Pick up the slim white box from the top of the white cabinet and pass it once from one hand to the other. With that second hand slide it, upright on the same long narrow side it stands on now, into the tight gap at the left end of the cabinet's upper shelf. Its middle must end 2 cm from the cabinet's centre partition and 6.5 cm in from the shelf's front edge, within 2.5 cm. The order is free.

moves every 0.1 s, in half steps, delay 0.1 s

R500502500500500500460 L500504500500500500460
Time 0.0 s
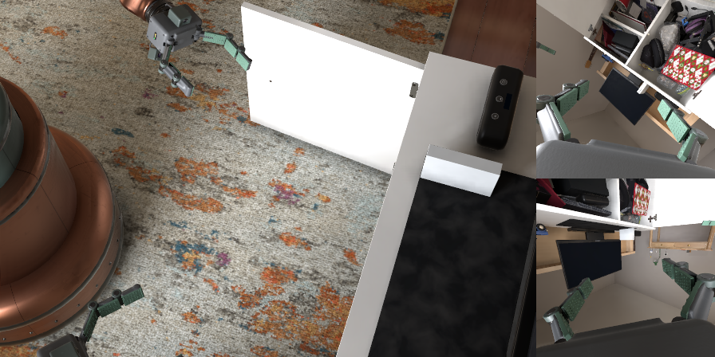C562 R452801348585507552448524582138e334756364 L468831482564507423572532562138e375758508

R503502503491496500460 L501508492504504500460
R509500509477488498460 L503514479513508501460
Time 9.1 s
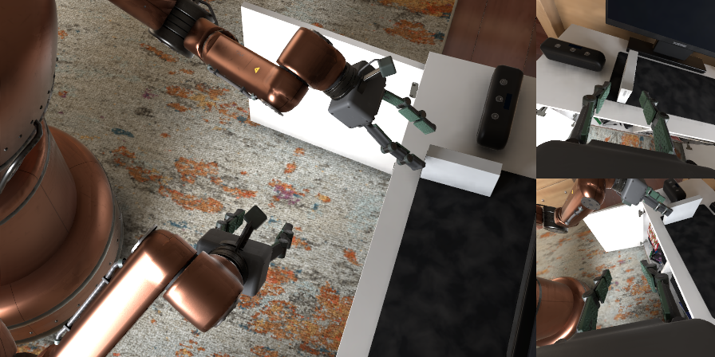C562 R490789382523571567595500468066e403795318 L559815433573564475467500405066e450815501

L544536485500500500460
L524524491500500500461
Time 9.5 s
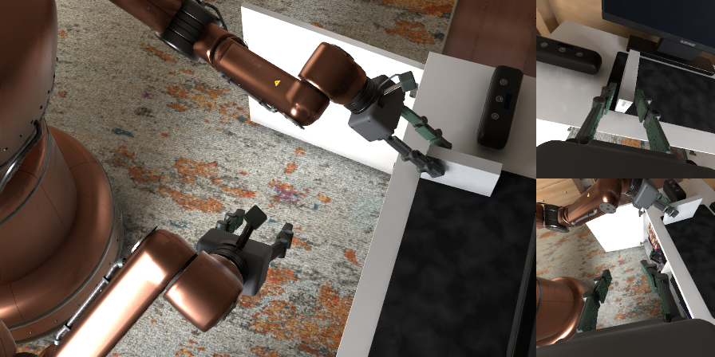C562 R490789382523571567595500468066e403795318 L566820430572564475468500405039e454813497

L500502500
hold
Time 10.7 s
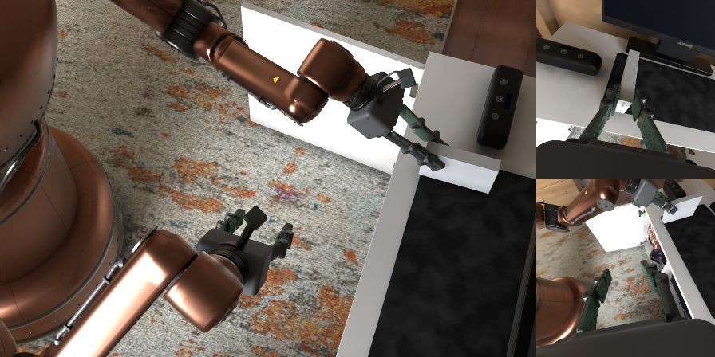C562 R490789382523571567595500468066e403795318 L564815430572564474466500406024e454813498

L449468492500534500500
L444480488500542500500
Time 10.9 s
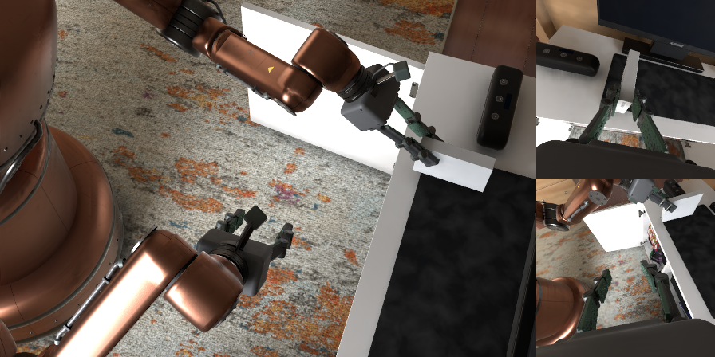C562 R490789382523571567595500468066e403795318 L560812430570565468459500409024e454812501

L442490482498548499500
L440494482498550499500
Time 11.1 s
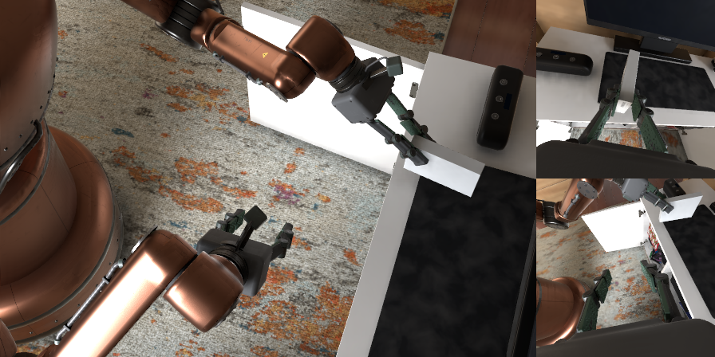C562 R490789382523571567595500468066e403795318 L555811429565565459447500415024e453812506

L440494482500550500500
L439494483500550500500
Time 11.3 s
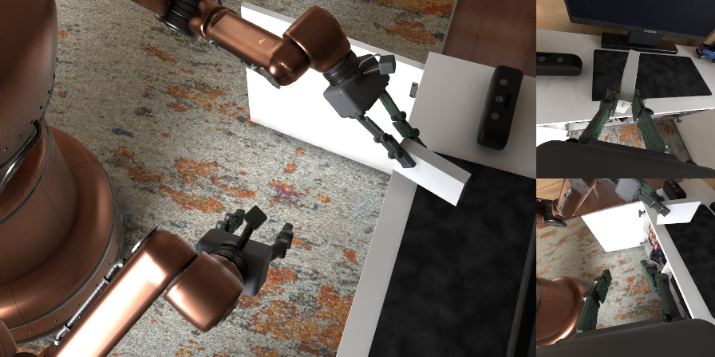C562 R490789382523571567595500468066e403795318 L552811428560564453438500421024e453812509

L442494482500550500500
L442494482498550499500
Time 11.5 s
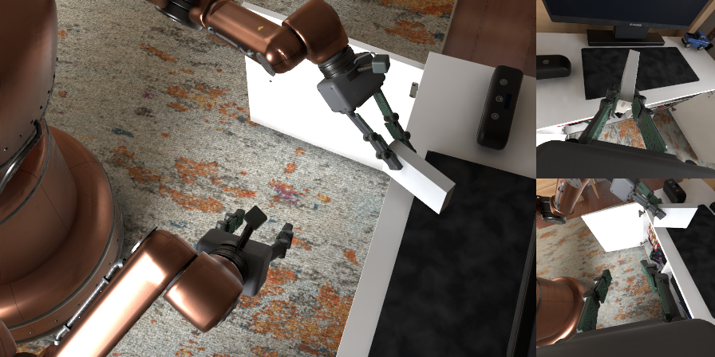C562 R490789382523571567595500468066e403795318 L547810426553564445428500431024e453811514

L443494485500550500500
L443494485500548500500
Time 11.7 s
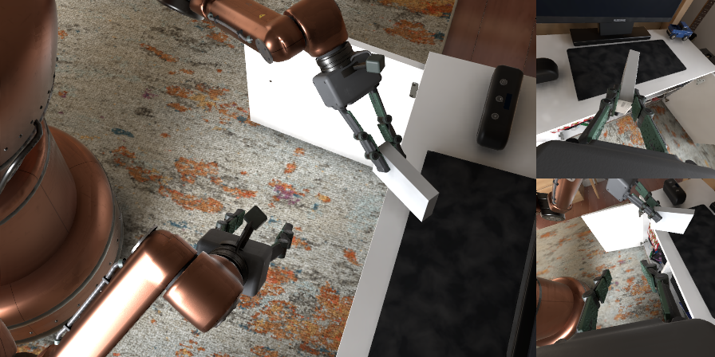C562 R490789382523571567595500468066e403795318 L541810424542564436417500445024e453808520

L445492486500548500500
L446494484498550499500
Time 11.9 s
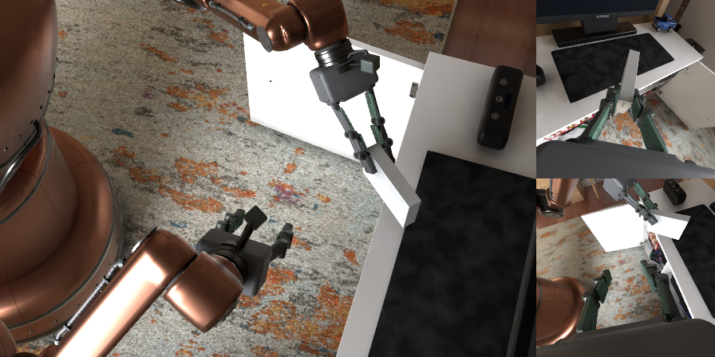C562 R490789382523571567595500468066e403795318 L536809423533565431410500456024e454806524

L445492486498550499500
L445494486500550500500
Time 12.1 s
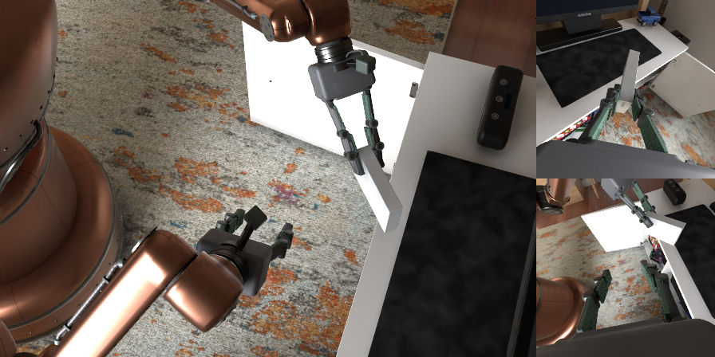C562 R490789382523571567595500468066e403795318 L532809422523564427405500470024e456803526

L445494486500548500500
L447496487500548500500
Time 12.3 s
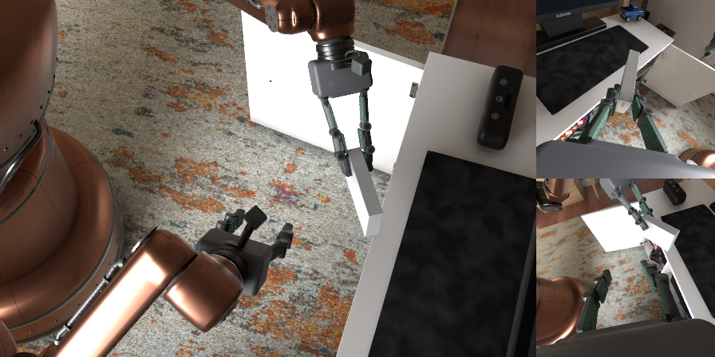C562 R490789382523571567595500468066e403795318 L527808421513564425401500483024e458801527

L447494487499550502500
L447494487500550500500
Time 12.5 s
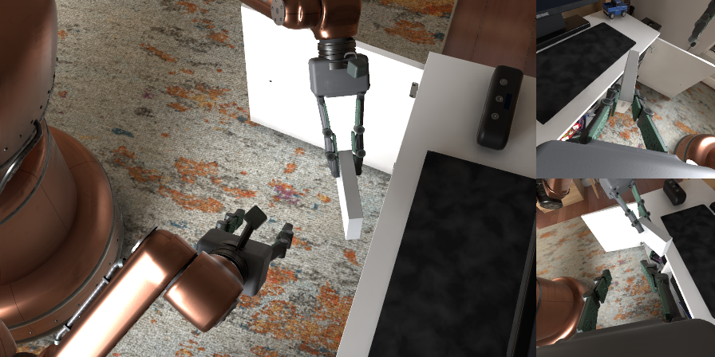C562 R490789382523571567595500468066e403795318 L524808420505564424400500494024e459800528

L447494487500548500500
L449494488500546500500
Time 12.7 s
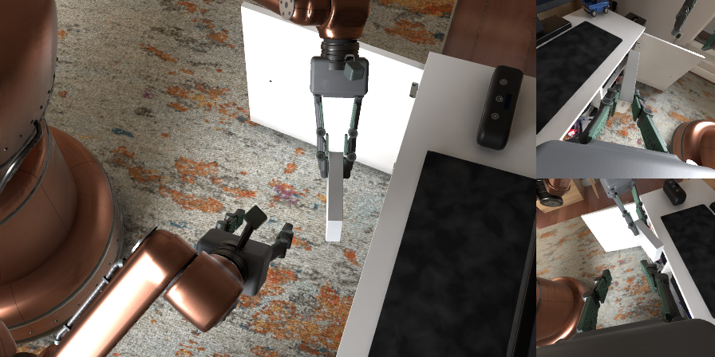C562 R490789382523571567595500468066e403795318 L518807419491564424401500512024e463797527

L457494489500540500500
L468496494500530500500
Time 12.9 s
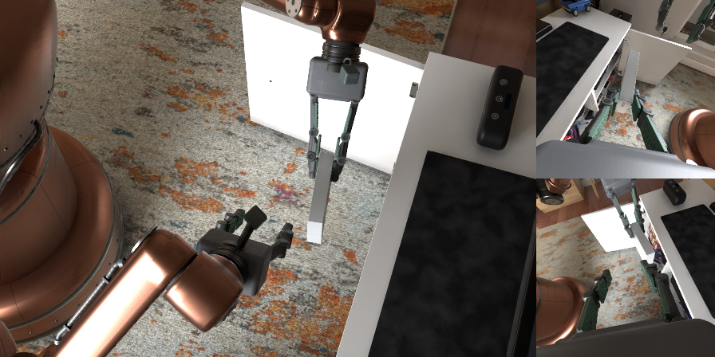C562 R490789382523571567595500468066e403795318 L515807418484564425402500521024e464796526

L480498495500518500500
hold
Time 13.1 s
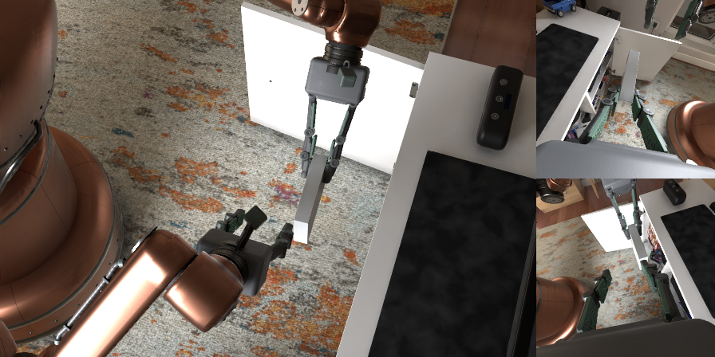C562 R490789382523571567595500468066e403795318 L512806417477565427405500530024e466794524

hold
hold
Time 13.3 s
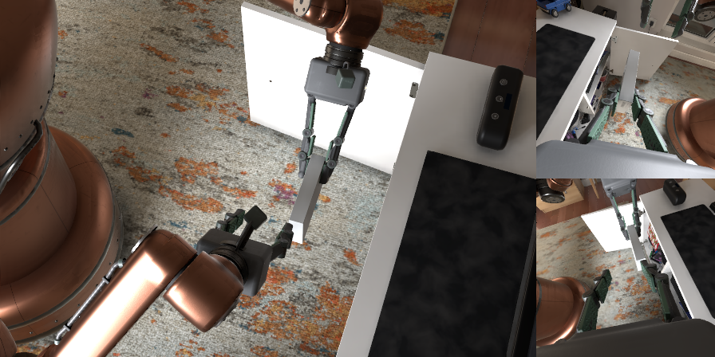C562 R490789382523571567595500468066e403795318 L512806417476565427405500531024e466794524

hold
L500500500497500501500
R502504501
R512514503
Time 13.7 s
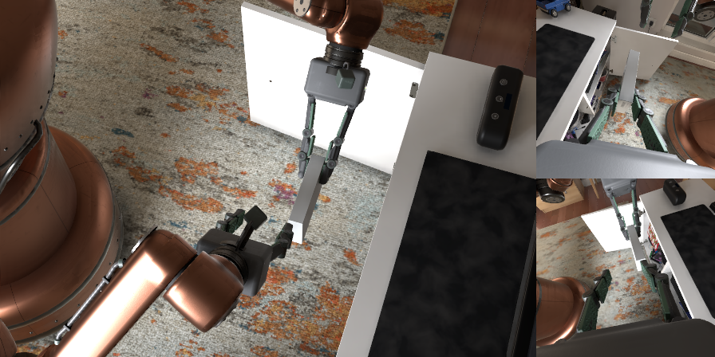C562 R490789382523571567595500468066e403795318 L512806417476564427405500532024e466794524

R527530508 L499500502500500500500
R551554514502498501500
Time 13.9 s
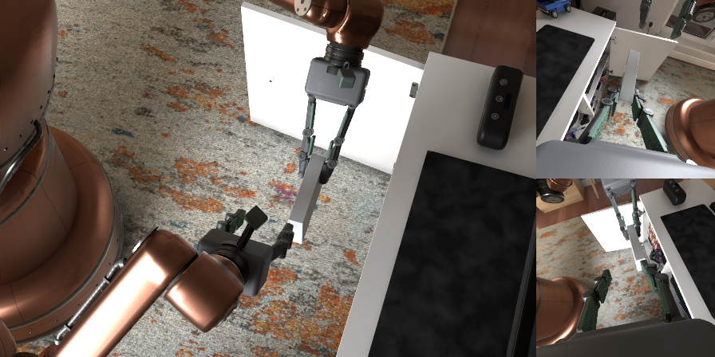C562 R491790382523571567595500468066e404795318 L512806417476564427405500532024e466794524

R566574524
R564582538 L500502500
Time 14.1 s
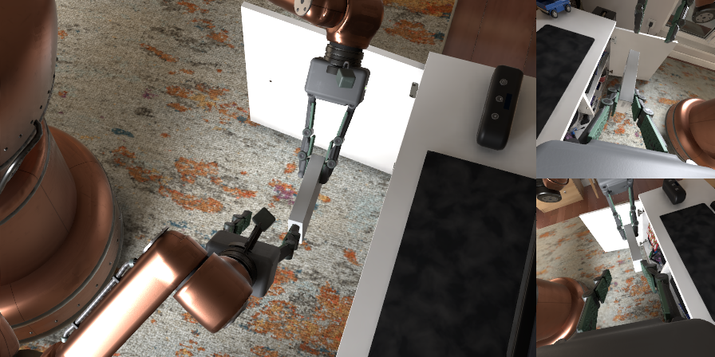C562 R495795383522570567595501468066e406796321 L512806417476564427405500532024e466794524

R550582549501500498460
R531568552499500497460
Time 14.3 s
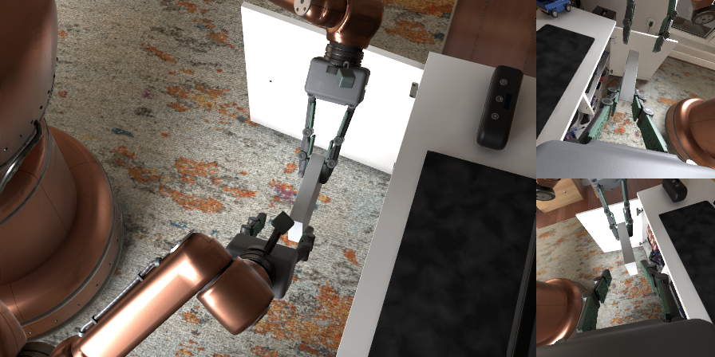C562 R500802386521570568595501469066e408797325 L512806417476564427405500532024e466794524

R519552544499502497460
R511532529498502499462
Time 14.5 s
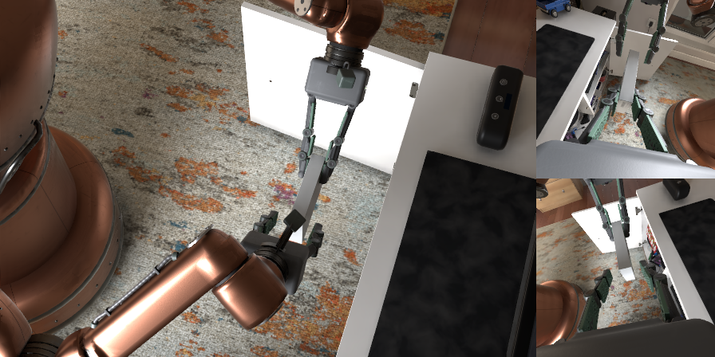C562 R503806390521570568595501469059e409798326 L512806417476564427405500532024e466794524

hold
hold
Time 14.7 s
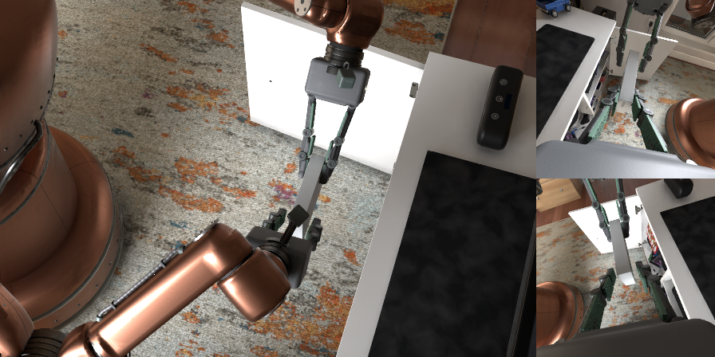C562 R504810393522570568595500469038e409800329 L512806417476564427405500532024e466794524

hold
hold
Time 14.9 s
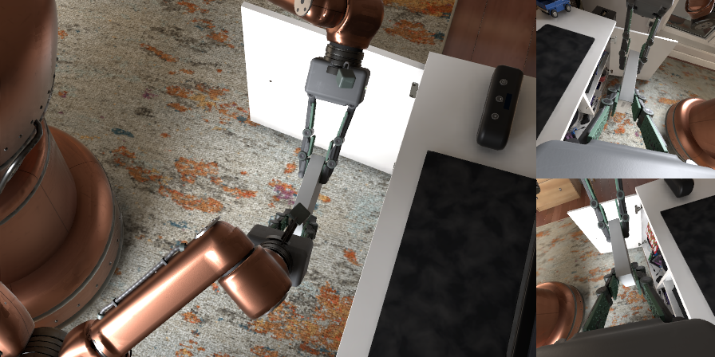C562 R504810393522570567595500469025e409800329 L512806417476564427405500532024e466794524

L500500500500500500540
R498502499501500498495 L499500502500500500540
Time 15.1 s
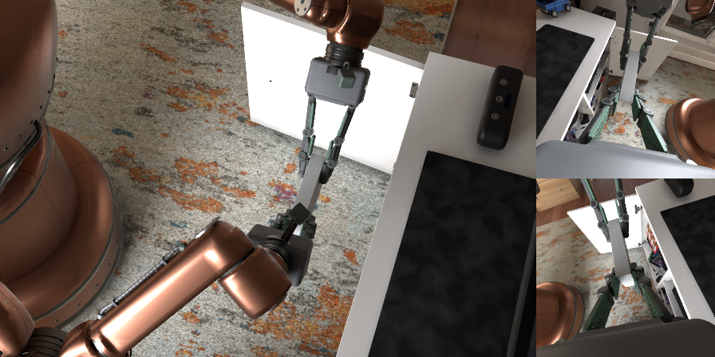C562 R504810393522571567595500469024e409800329 L512806417476564427405500532024e466794524

L499500502500500500540
R500504500 L500498504
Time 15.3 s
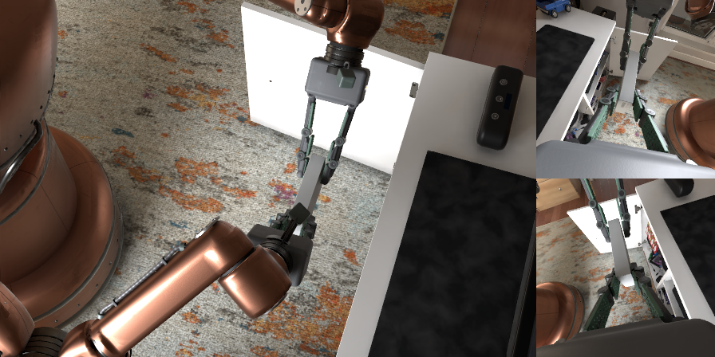C562 R504810393522571567595500469024e409800329 L512806417476564427405500532033e466794524

R500522500 L504488515
R499544502500502500500 L509474533
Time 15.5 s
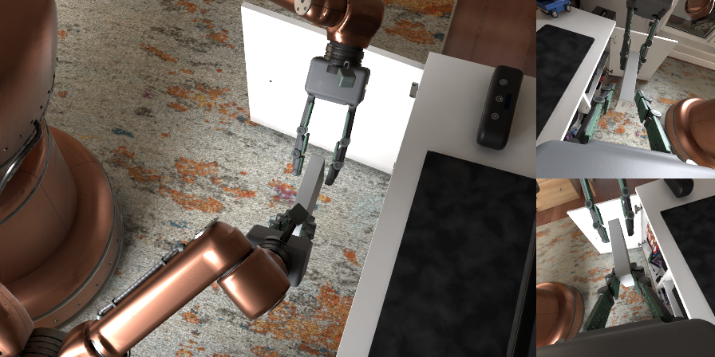C562 R504810393523570567595500469024e409800329 L512806418476564427405500532054e466794524

R498564504497514503500 L520458557501494498500
R498574504494528504500 L526448578503488499500
